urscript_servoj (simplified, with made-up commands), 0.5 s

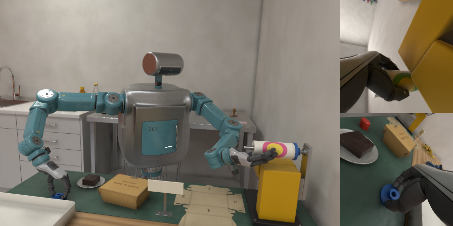R joints 55 98 -73 95 -42 48 96, 373 -494 23, 0 0 -100, 59 81 0, 37, tips 15 21 124, 21 73 125, 4 73 125. L joints 81 15 -86 65 -43 -78 0, 737 206 260, 40 79 45, -88 47 -5, 46, tips 16 -15 124, 21 -77 126, 4 -77 125. Torso joints 237. Base. Camera 1397 -414 545, -92 34 -19, 34 94 3
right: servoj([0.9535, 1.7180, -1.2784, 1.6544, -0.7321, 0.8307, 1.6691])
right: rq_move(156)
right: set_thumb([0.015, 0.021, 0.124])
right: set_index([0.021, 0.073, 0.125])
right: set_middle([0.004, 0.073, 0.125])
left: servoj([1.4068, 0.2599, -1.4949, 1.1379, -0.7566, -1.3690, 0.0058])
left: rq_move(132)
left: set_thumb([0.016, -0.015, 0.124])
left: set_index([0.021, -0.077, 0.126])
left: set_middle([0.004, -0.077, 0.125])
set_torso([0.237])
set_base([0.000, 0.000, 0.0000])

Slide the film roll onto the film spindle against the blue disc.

right: servoj([0.9533, 1.7193, -1.2787, 1.6554, -0.7313, 0.8299, 1.6681])
right: rq_move(173)
right: set_thumb([0.015, 0.026, 0.124])
right: set_index([0.021, 0.069, 0.125])
right: set_middle([0.004, 0.068, 0.125])
left: servoj([1.4097, 0.2695, -1.4905, 1.1273, -0.7569, -1.3497, 0.0155])
left: rq_move(171)
left: set_thumb([0.015, -0.028, 0.122])
left: set_index([0.021, -0.069, 0.124])
left: set_middle([0.004, -0.072, 0.124])
set_base([0.000, 0.000, -0.0001])
